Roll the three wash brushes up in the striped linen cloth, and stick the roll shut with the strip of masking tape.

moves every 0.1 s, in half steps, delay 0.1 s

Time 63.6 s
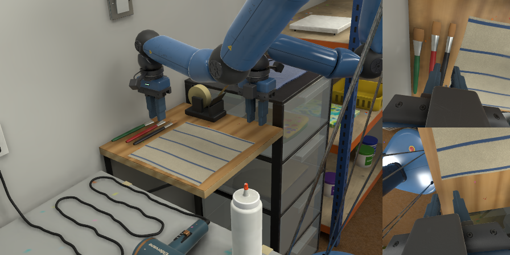C527 R540634512500600500424500565027e618595516 L468636534500600500576500435024e520577474

hold
L492526493
L486550488
L488550489
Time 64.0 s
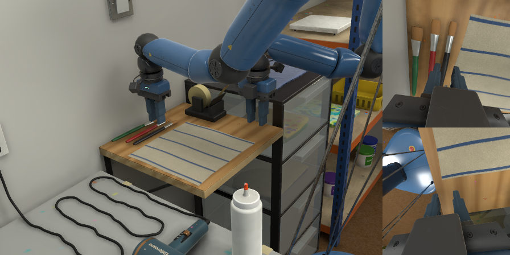C527 R541634512500600500424500565027e618595516 L467640533500600500576500435024e519576473

L494536494
L499518497
L501506498499500502500
hold
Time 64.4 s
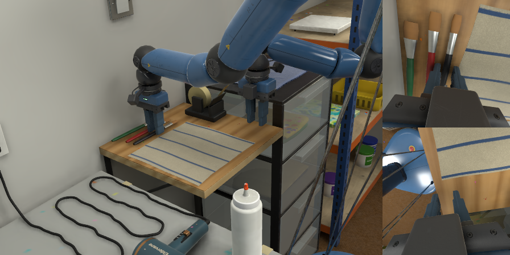C527 R540634512500600500424500565027e618595516 L465646532500600500576500435024e518576473

L502500501500500500476
hold
hold
hold
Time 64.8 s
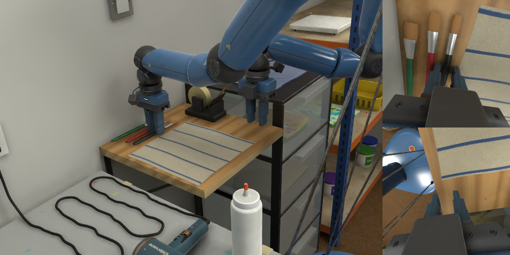C527 R540634512500600500424500565027e618595516 L466647532500600500576500435019e518576473

hold
hold
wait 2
L509478491
L521460477
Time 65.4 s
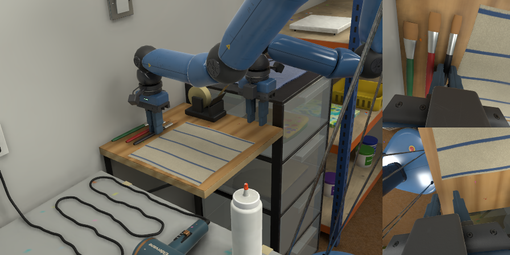C527 R541634512500600500424500565027e618595516 L466647532500600500576500435013e518576473

L546470452
L570490429
L581500419
L582502417
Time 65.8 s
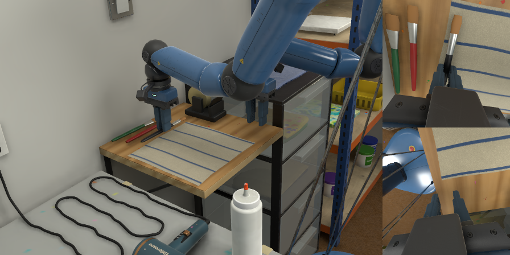C527 R540634512500600499424500565027e618595516 L475641523500600500576500435013e528585463

L582502417
L582502417
L581502419500502500500
L580502420
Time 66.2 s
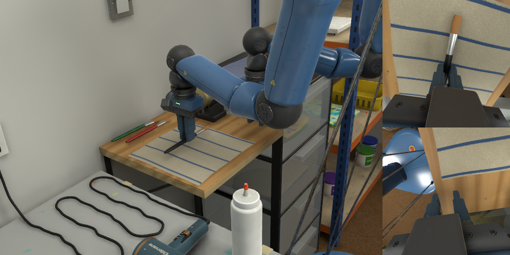C527 R540634512500600499424500565027e618595516 L493641505500600500576500435013e544594445

L570506431
L552512446
L530522471
L510528490498500499510
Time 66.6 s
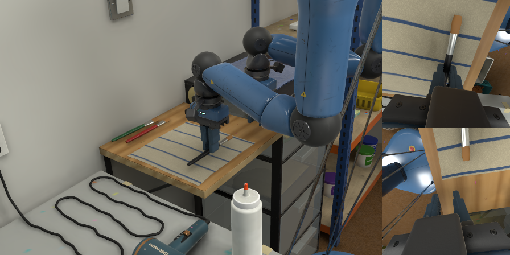C527 R541634512500600500424500565027e618595516 L507642490499600501576501435013e558595429

L501520498498500499505
hold
L500500500
hold
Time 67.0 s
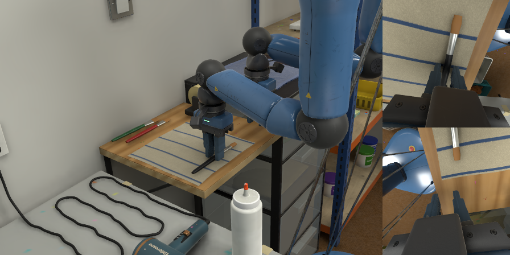C527 R540634512500600500424500565027e618595516 L508646488500600500576500435023e559595427

hold
hold
hold
hold
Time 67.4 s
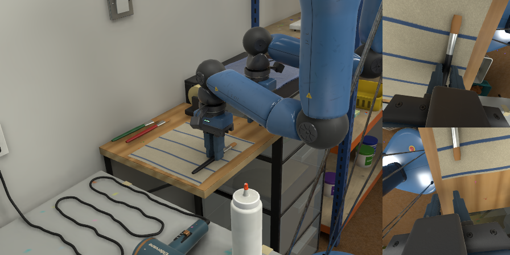C527 R541634512500600500424500565027e618595516 L509646488500600500576500435018e559595427

L490478510
L476458523500500500503
L451466548
L427484572500498500506
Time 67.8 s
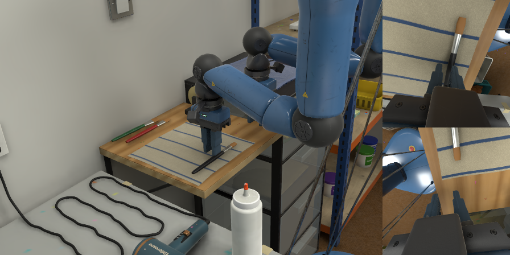C527 R541634512500600500424500565027e618595516 L506642491500600500576500435018e557595430

L417492582
L414494583500500500509
L415492581
L418490580502500501503
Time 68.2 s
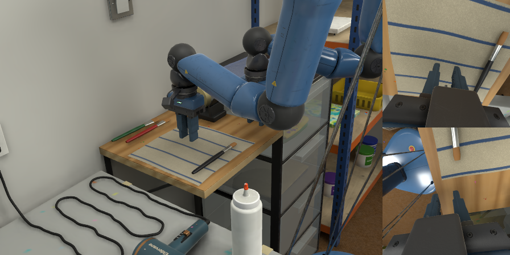C527 R540634512500600500424500565027e618595516 L489640508500600500576500435027e541593448

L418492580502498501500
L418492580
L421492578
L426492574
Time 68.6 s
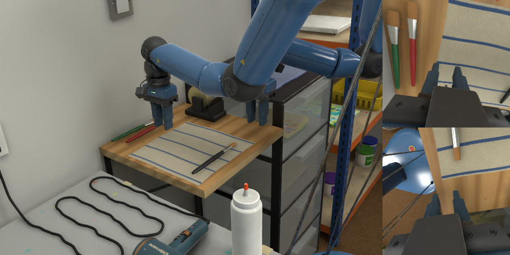C527 R541634512500600500424500565027e618595516 L471638525500600500577500436030e524582466

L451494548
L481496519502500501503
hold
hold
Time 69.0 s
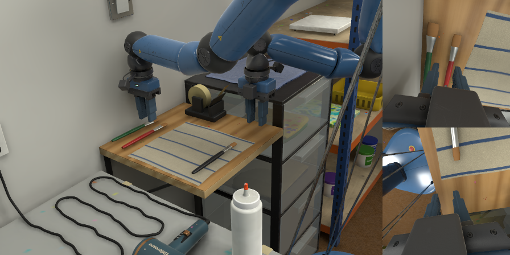C527 R540634512500600500424500565027e618595516 L460637536500600500577500436030e513571478

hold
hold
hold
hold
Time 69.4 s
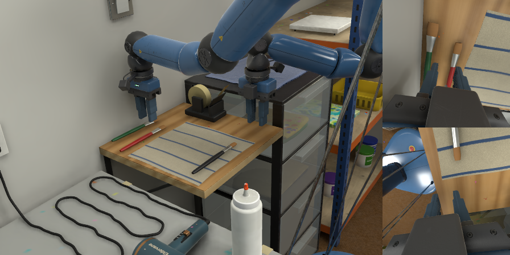C527 R541634512500600500424500565027e618595516 L460637536500600500577500436033e514571477

L487500452
L475500411499498502500
R501500498 L483502431
L493500476
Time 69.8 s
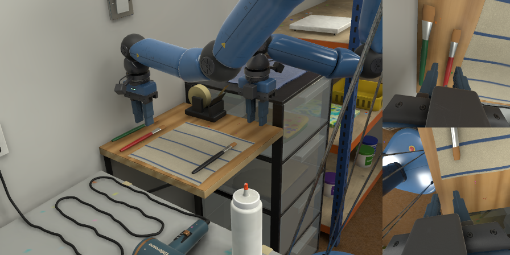C527 R541634512500600499424500565027e618595516 L458637530500600500577500436033e515575471

L499500497
hold
L501504503
L502526501
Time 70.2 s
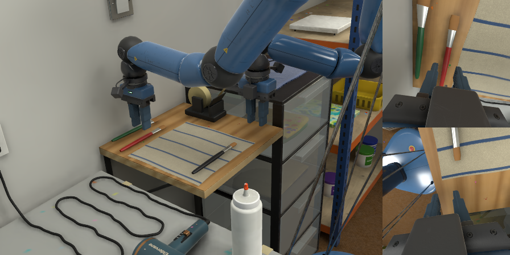C527 R541634512500600500424500565027e618595516 L456637524499600500577501436033e515577469

L502546501500498500500
L502548501
L500536500
L502520501
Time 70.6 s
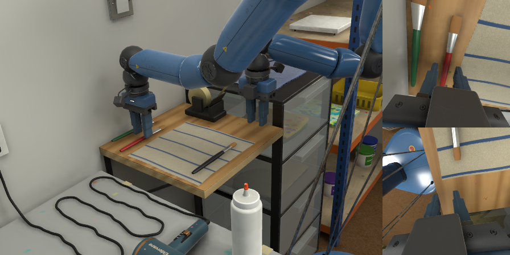C527 R541634512500600500424500565027e618595516 L456645524499600500578500437033e515576470

hold
hold
L501498498500500500467
hold
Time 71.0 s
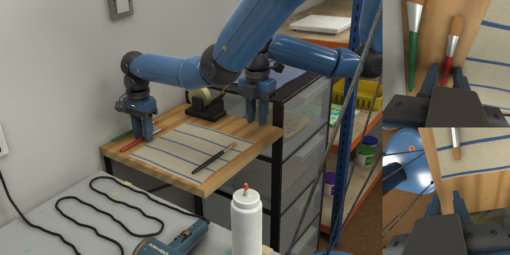C527 R541634512500600500424500565027e618595516 L457648524499600500578500437033e514576470

hold
hold
L500500500
hold
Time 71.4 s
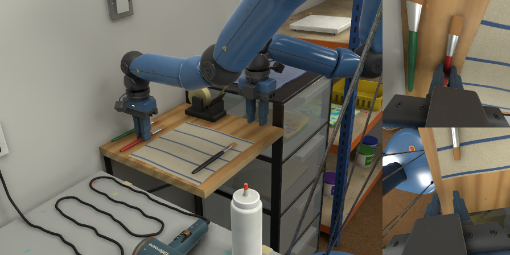C527 R541634512500600500424500565027e618595516 L457648524499600500578500437013e515576470

hold
hold
L512478491
L529458480
L561470458
